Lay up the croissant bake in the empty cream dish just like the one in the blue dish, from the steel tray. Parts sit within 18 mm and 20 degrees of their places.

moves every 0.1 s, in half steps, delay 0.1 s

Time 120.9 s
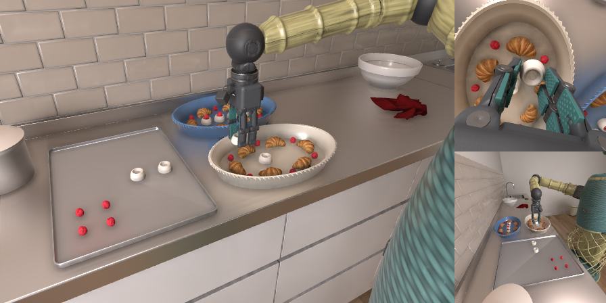C531 R512593424500600501454499589037e623515454

R603506529
R601512529
R584518524
R558522516
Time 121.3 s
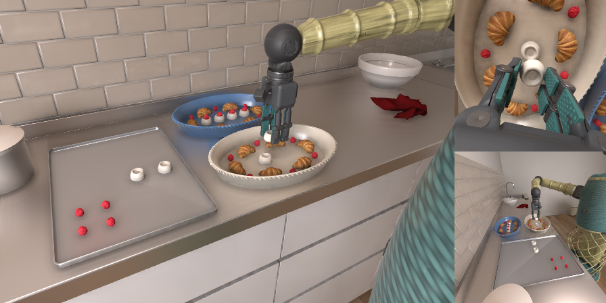C531 R533594431500600501455499589037e648519452

R530520509
R511510502
hold
hold
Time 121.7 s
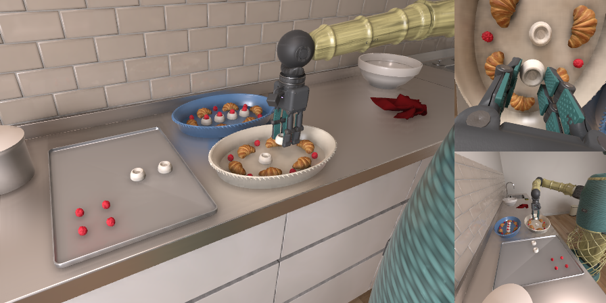C531 R539597432500600501454500589037e657522451

hold
R497526499
R499550498e496528508
R500556500e496530508
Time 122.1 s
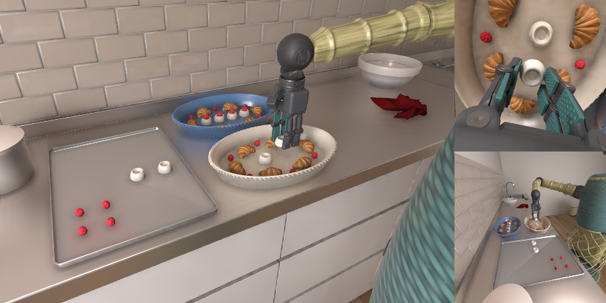C531 R539601432500600501454500589037e656522451

R500546500
R499528498
R499510498500500500506
hold
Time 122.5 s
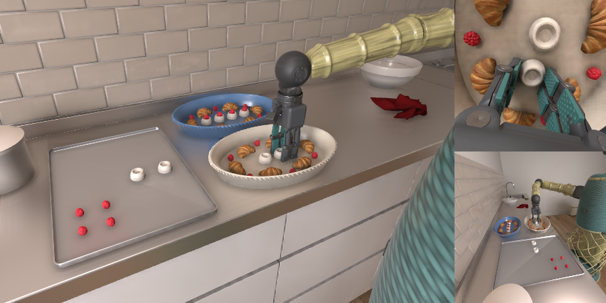C531 R539609432501600500455500589037e655527452

hold
hold
R499496498
R499476498
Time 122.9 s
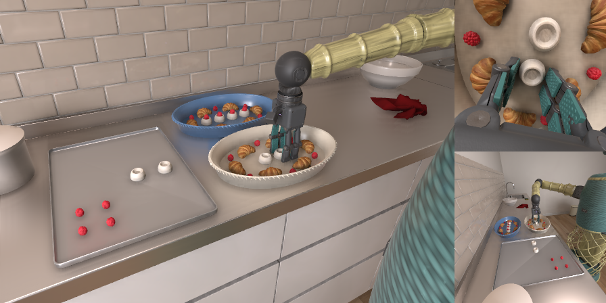C531 R539609432500600500455500589043e655527452

R496452499
R479434494
R458428489500500500460
R430448481500500500460
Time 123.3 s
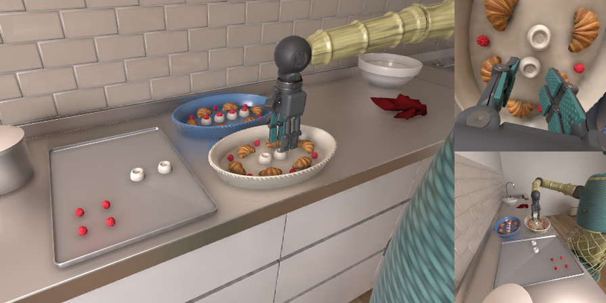C531 R537599431500600500455500589043e654523452

R408470476500500500460e403476514
R396490474e389486515
R394496475e385488509
R396498474e392488505
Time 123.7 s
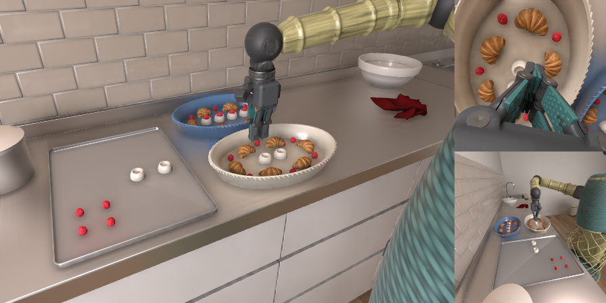C531 R517593426501600500454500589000e635517454

R396498474e392492501
R396500474
R396502474501500502526
R396500474
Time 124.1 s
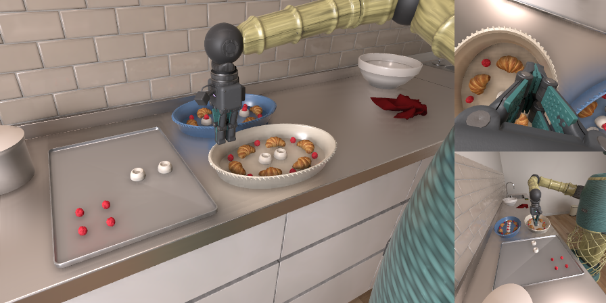C531 R495592421501600500455500589000e611515454

R396500474
R396502474
R396502474e399510475
R396504474e400516473
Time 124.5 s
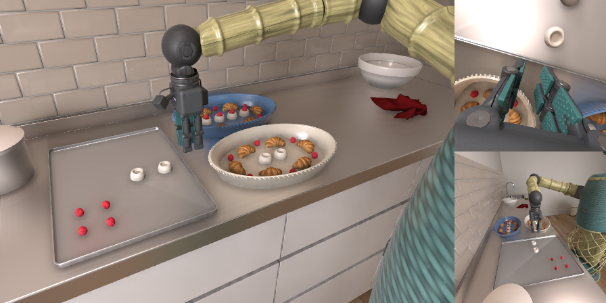C531 R473593415501600500454500589026e589514449

R397508476501500502521
R401514476
R411522480
R436528486
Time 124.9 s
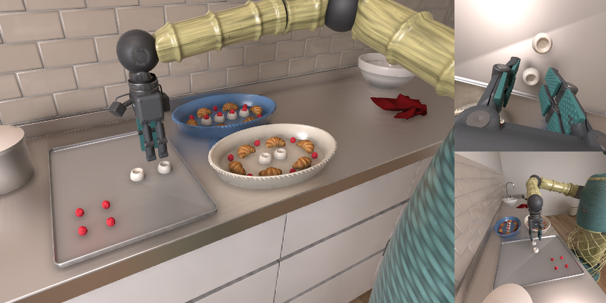C531 R451595409501600500454501589047e567517442

R464530493
R487520498
hold
hold
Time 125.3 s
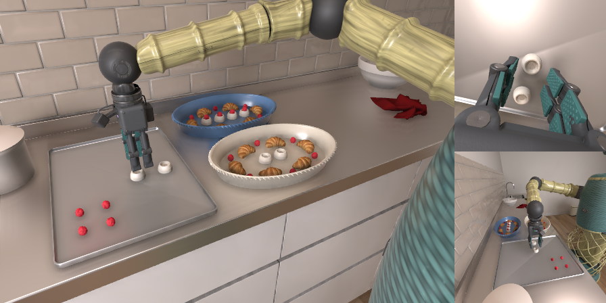C531 R444600407500600500454500589047e558521439

hold
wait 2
R502500499
hold
hold
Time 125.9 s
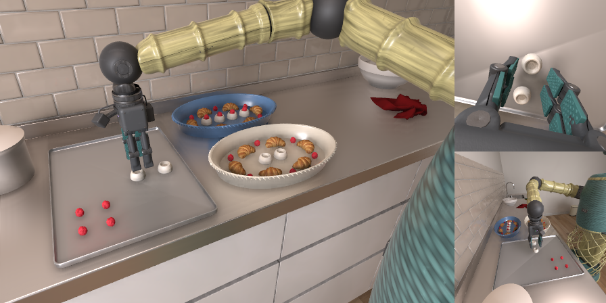C531 R444600407500600500454500589047e558521439

hold
R500522500
R500542500
R500550500
R500540500
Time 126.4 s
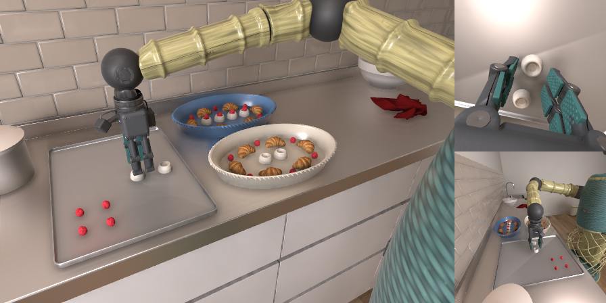C531 R444604407500600500454500589047e558523439

R502524499
R502510499
hold
hold
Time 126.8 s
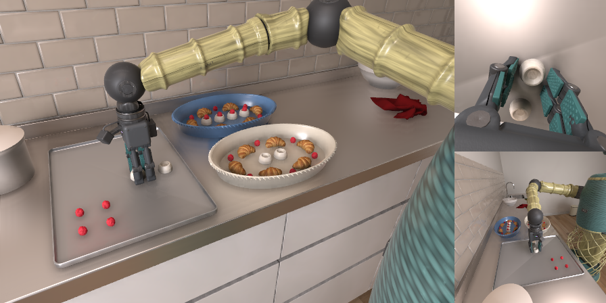C531 R444610407500600500454500589047e557526439

R500498500500500500490
hold
hold
hold
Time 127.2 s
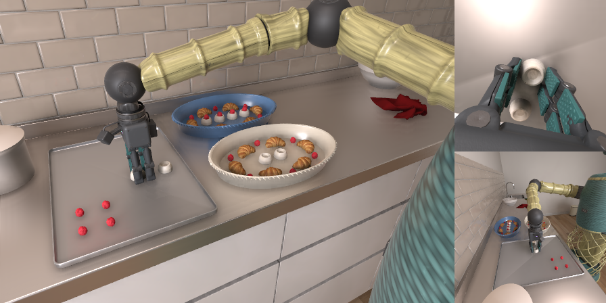C531 R444610407500600500454500589038e557526439

R499496498
R499474498
R504448501
R530430509
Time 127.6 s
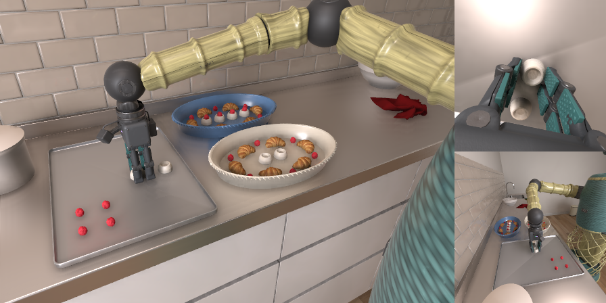C531 R444608407500600500454500589037e558525439

R558430516
R584444524
R602468527e597484537
R609486529
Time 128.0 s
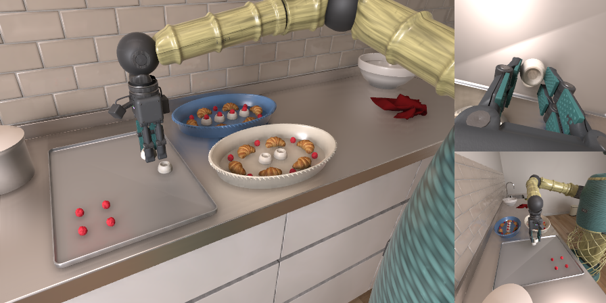C531 R455594411500600501454499589037e570516443

R611496530
R611498530
R611500528
R611500530
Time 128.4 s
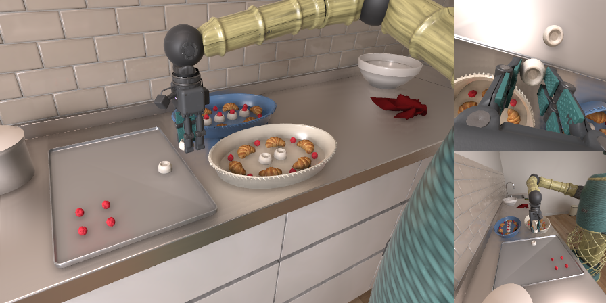C531 R479592417499600501454499589037e593515451

R611502530e615508516
R611500530e613512510
R611502530
R611500530
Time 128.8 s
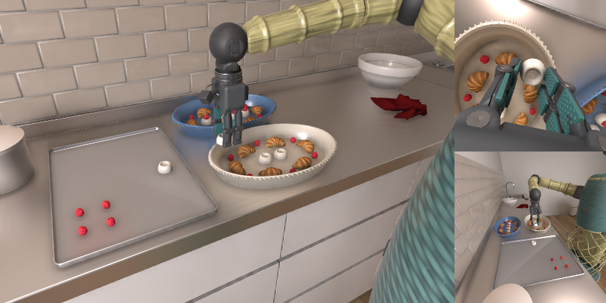C531 R502592424499600501454499589037e617515454

R611500528
R609502529
R611506530e617526484
R609510529e616532480
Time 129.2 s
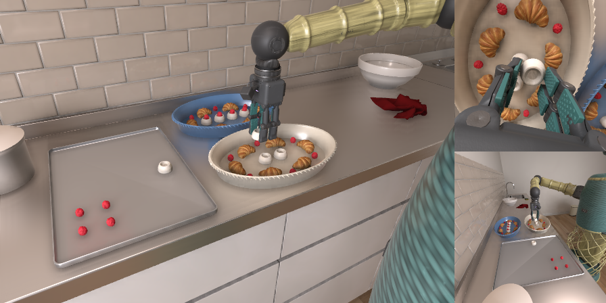C531 R526592430499600501454499589037e643517453

R599514525e602530476
R574518519499500498500
R548522511
R521516506
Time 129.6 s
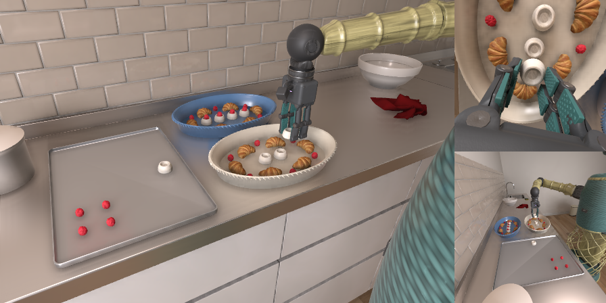C531 R546595436499600500454499589037e665524448

hold
hold
hold
hold
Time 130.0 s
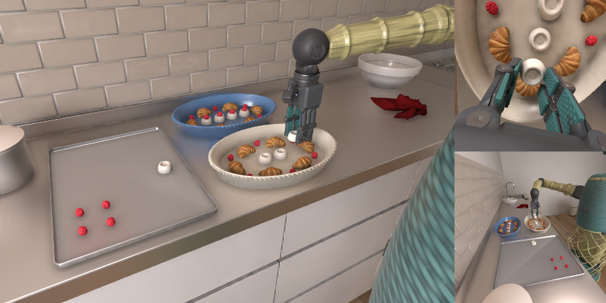C531 R549597437500600500454500589037e668525448

R500524500
R500550500
R500556500
R500546500
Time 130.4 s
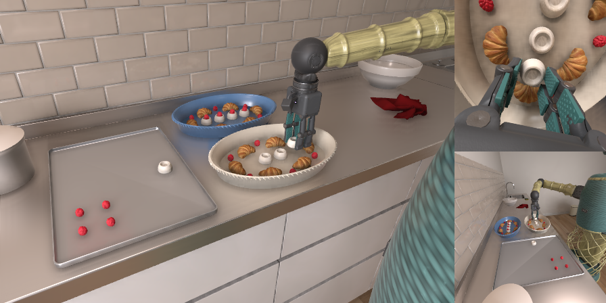C531 R549604437500600500454500589037e667527448

R499528498
R499512498500500500506
hold
hold
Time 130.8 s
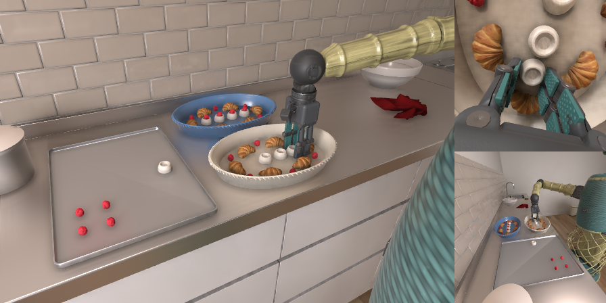C531 R549609437500600500454500589041e666529449

R499498498
R499494498
R499474498
R496450499e503488497
